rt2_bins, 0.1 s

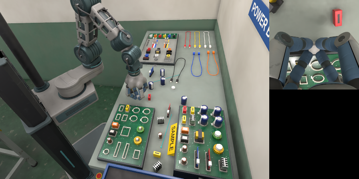R 313 -258 864, 0 -1 -100, -25 -97 1, 15, tips 0 -16 155, 17 0 156, 0 17 156, -17 0 156. Base. Camera -81 -801 1531, 42 60 -68, 75 -65 -12

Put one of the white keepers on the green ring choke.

0 115 112 133 126 127 130 255 128 128 128 128 128 128 128 128 128 128 128 128 128 128 128
